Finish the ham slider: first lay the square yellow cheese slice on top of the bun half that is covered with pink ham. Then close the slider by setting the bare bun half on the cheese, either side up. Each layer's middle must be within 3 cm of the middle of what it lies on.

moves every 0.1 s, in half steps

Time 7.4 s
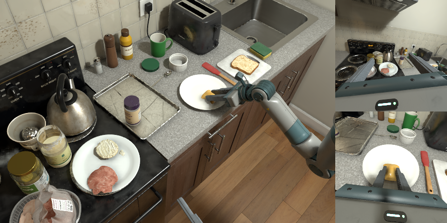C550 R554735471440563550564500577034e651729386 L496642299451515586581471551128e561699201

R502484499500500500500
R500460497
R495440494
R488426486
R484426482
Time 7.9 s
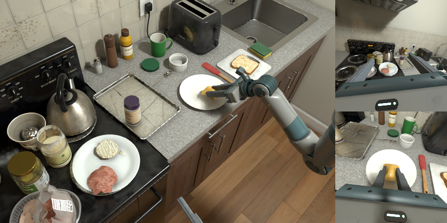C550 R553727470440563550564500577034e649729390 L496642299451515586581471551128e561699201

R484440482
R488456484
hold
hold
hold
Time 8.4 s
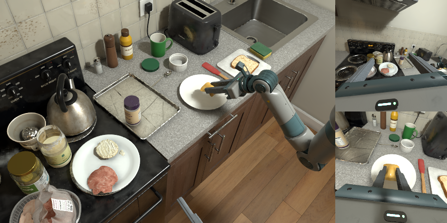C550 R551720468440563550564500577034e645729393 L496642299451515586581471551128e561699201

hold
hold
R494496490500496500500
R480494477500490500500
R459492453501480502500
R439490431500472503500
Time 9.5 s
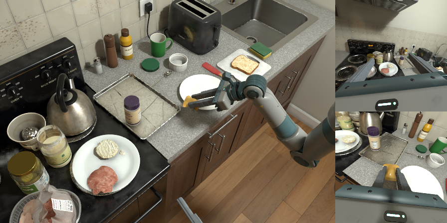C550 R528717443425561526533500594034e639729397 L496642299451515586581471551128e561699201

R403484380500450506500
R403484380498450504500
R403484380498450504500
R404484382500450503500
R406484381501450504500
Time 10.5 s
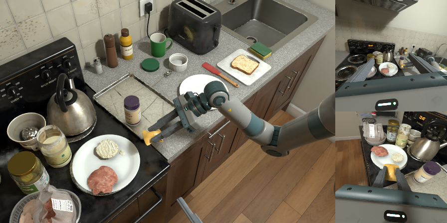C550 R491711397422557475470500595034e611726405 L496642299451515586581471551128e561699201

R458490443500476503500e450488504
R478492469
hold
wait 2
R502498499
hold
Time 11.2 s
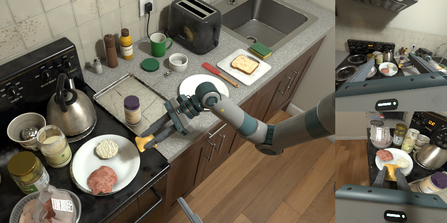C550 R487711391424557469462500593034e605725406 L496642299451515586581471551128e562699201

R496500495
R487500488
R466504474
R442508455500502500500
R418512437
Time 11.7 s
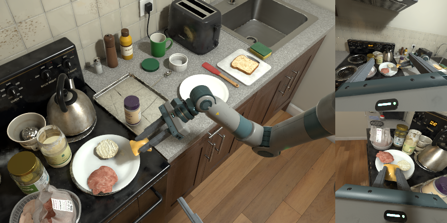C550 R480712387424557469463500593034e601724403 L496642299451515586581471551128e561699201

R400516423
R390516418500504500500e410490425
R386516413e407486419
R393520418501504502500
R406526426501504502500
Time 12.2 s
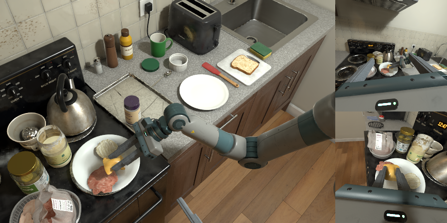C550 R459716371423557471464500593034e584722390 L496642299451515586581471551128e561699201

R429534443
R451540463
R474542480
R489540491
R497532497500500500540
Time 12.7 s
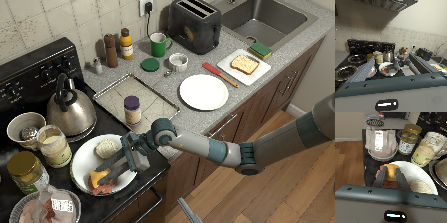C550 R450724364423557472465500594034e579721383 L496642299451515586581471551128e561699201

R502518499500500500540
R503508500500500500532
hold
hold
hold
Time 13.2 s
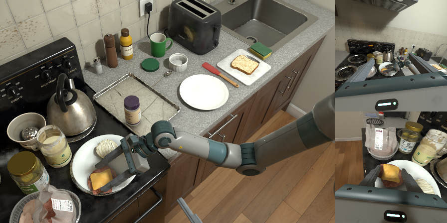C550 R450726364423557472465500594078e580722383 L496642299451515586581471551128e561699201

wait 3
R501488502500502500500
R503476503498504501503
R502452511498506501500e484492490
R505438527500510500507
R511440557500512500500
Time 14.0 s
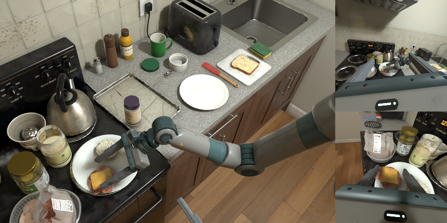C550 R450719366422557474469500595088e579721382 L496642299451514586581471551128e561699201

R517456589500516500508
R522476616500516500500
R523488626500516500505e518500551
R522492622500516500500
R520494608500514500500
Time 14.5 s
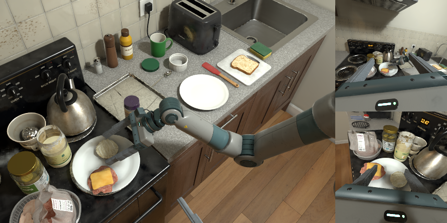C550 R454715388419557483479500598101e581721390 L496642299451515586581471551128e561699201

R516496582500512500500
R512498556
R508498530501506502500
R505498514
hold
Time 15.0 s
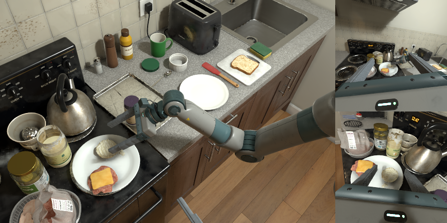C550 R456715398418556487484500599101e583720395 L496642299451515586581471551128e561699201

R503496500500500500500
hold
hold
hold
R494508500503500500500
R487520498506500500495
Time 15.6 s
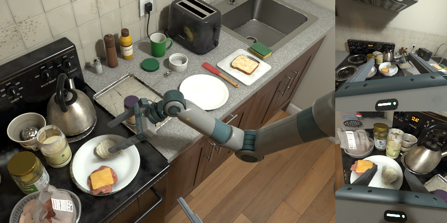C550 R455715398419557487484499599101e583720395 L496642299451515586581471551128e561699201

R475542496510500502500
R465560494514500504495
R468568494514500504500e500506476
R478566496510500502489
R490552498
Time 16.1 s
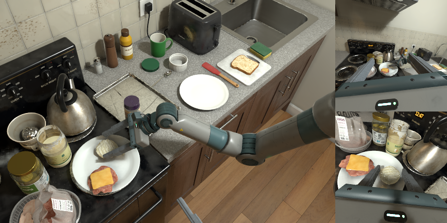C550 R449727397418556491484492598081e583721392 L496642299451515586581471551128e561699201

R497538500503500500489
R502522496498500501500
R503512492497500500497
hold
R503504495
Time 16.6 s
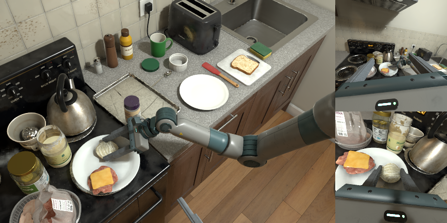C550 R449731396418556491484492598067e584722391 L496642299451515586581471551128e561699201

R503502497
R503500500500500500496
hold
R503498500
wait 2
R502492499
R502482499
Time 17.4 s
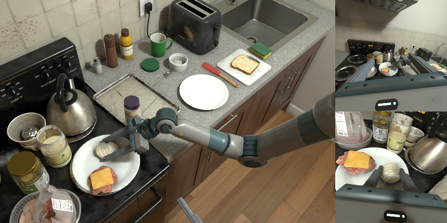C550 R449731395418556491484492598063e584722391 L496642299451515586581471551128e561699201

R502468499
R503456500
R502442499
R502434499
R500440497
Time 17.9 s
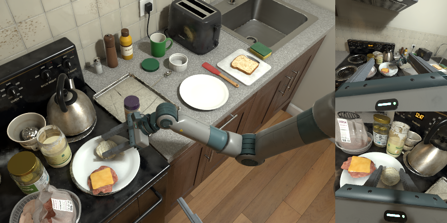C550 R449723395418556491484492598063e582721392 L496642299451514586581471551128e561699201

R502452496
hold
R502484499
hold
hold
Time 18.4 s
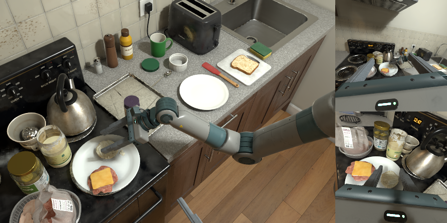C550 R449717395418556491484492598063e579719393 L496642299451514586581471551128e561699201

hold
R501506502500498503531
R501518504498496507500e513508497
R502536509499494511500e528514499
R502548509499494514497e537516502
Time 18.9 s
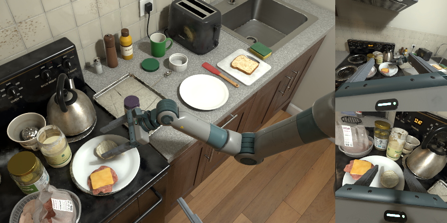C550 R449721395416553489482492598093e581720393 L496642299451515586581471551128e561699201

R502552509e534514505
R502552506501498507490e525510502
R501542502e514508498
R502534499498500501484e509506495
R502522493494500500500
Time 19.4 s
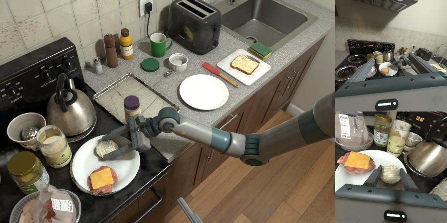C550 R449730396414550488481491598066e587723393 L496642299451515586581471551128e561699201

R504514489492500499500
R506508489492500499500
hold
hold
R502500499499500498493
hold
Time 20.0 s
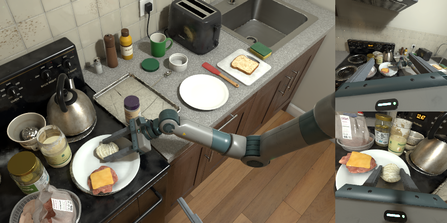C550 R449731395414549486481495598066e588723392 L496642299451515586581471551128e561699201

hold
hold
hold
hold
R503498500500500500497
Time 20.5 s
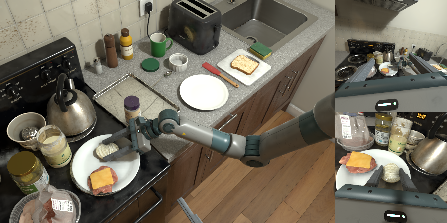C550 R449732395415550486481496598059e587723392 L496642299451515586581471551128e561699201

hold
hold
hold
R502492499
R502484499
R500474500500500500503
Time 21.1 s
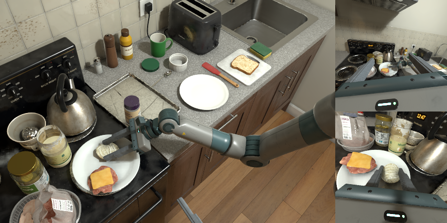C550 R449731394415550486481496598056e587723392 L496642299451515586581471551128e561699201

R501464502
R501448502
R503434500500500500497
R503434500
R503446500
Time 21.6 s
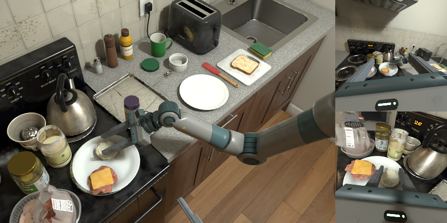C550 R449720395415550486481496598056e584722393 L496642299451514586581471551128e561699201

R502468499
R502482499
hold
R503496500500500500503
hold
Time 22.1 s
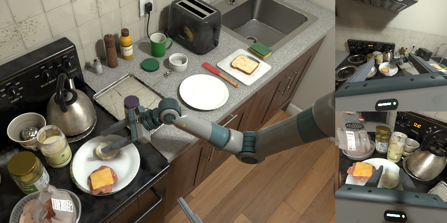C550 R449718394415550486481496598059e583721394 L496642299451515586581471551128e561699201

hold
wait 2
R500506503501498504533
R498518504502498509500
R497534505505496512500
R497546505505496514500e529512496
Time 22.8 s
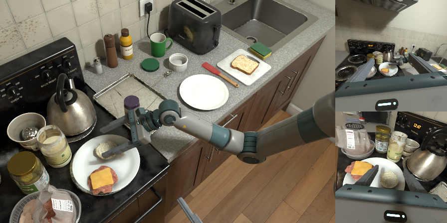C550 R449720395413548485480494598092e585722394 L496642299451515586581471551128e561699201

R498554504
R500552503501498507494
R501544502
R503534500501500502489
R503520495498500501500
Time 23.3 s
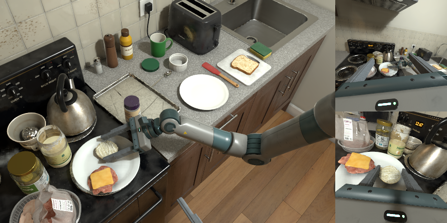C550 R448730396411544485479491597080e589723394 L496642299451515586581471551128e562699201

R503510492497500500500
R505504488494500500500
R505502488493500498500
hold
R503500495
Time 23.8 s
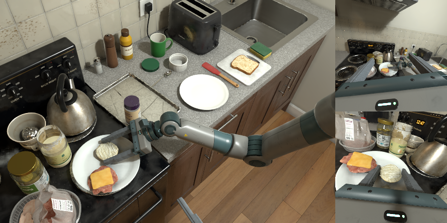C550 R449731394412543483479494598080e590724393 L496642299451515586581471551128e562699201

hold
R502498499500500500482
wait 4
R503498500
hold
hold
R503490500
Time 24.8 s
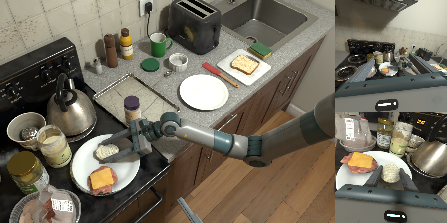C550 R449732393412544483479495598062e590724392 L496642299451515586581471551128e562699201

R503482500
R503470500
R503462500
R503462500
R503466500
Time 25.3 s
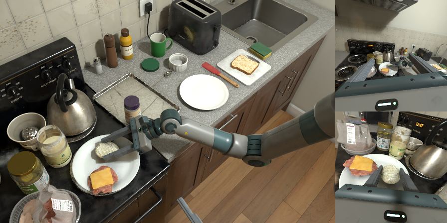C550 R449727393412544483479495598062e589724393 L496642299451515586581471551128e562699201

hold
R502486499
hold
hold
hold
R502488496
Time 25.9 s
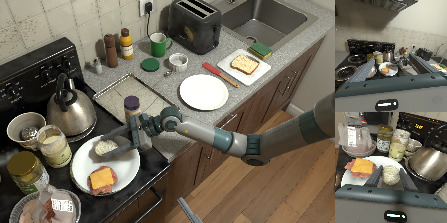C550 R449724393412544483479495598062e588723393 L496642299451515586581471551128e562699201

R502476490499498498500
R502460469497496497500
R501452446497494497500
R500460415496492495500e470496460
R500474394496490495500e472500444
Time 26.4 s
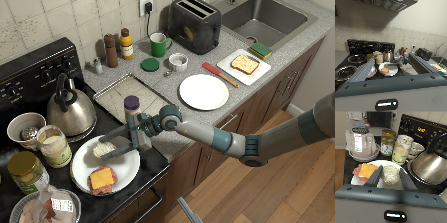C550 R449718386413545480476496597062e585722391 L496642299451515586581471551128e562699201

R499490384496490495500
R499502389496492495500
R500514412497494497500
R501524438
R502530466499496498500
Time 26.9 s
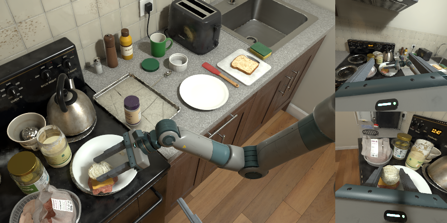C550 R448719366415547475471499596062e583723380 L496642299451514586581471551128e561699201

R502530485
R502520496
hold
R503502500
hold
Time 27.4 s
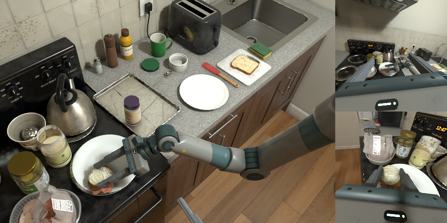C550 R448723364416547474470500595062e584724379 L496642299451514586581471551128e561699201

hold
hold
R501498502500502500534
hold
hold
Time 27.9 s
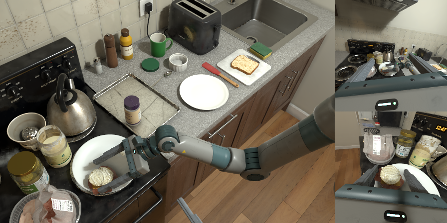C550 R448723364416547474471500596096e584724379 L496642299451515586581471551128e561699201

hold
R504492502
R510484502
R521464506
R536440511
R553420518
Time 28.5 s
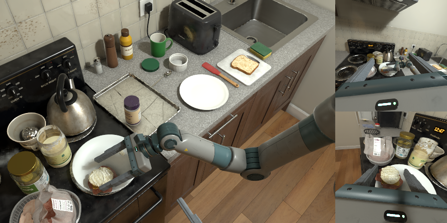C550 R451719365416547474471500596096e584724380 L496642299451514586581471551128e561699201

R572408522e511502522
R583408525e517504525
R586416525e518504527
R576430523500498500500e512502526
R557448516
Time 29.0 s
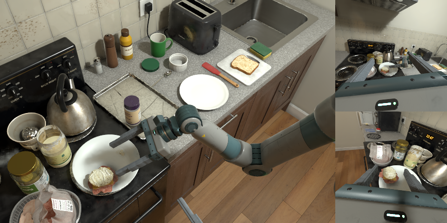C550 R465702370415547475471500596096e588725384 L496642299451514586581471551128e562699201

R538466509
hold
hold
hold
hold
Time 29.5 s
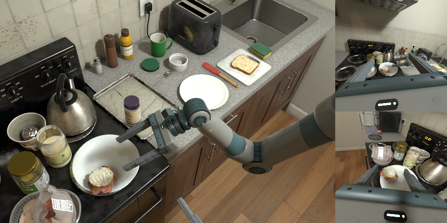C550 R470698371416547474470500595096e588725386 L496642299451515586581471551128e561699201

hold
hold
hold
hold
hold
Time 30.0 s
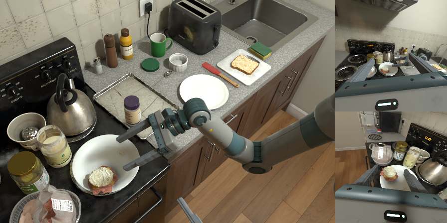C550 R470698371416547474470500595096e588725386 L496642299451514586581471551128e561699201

done
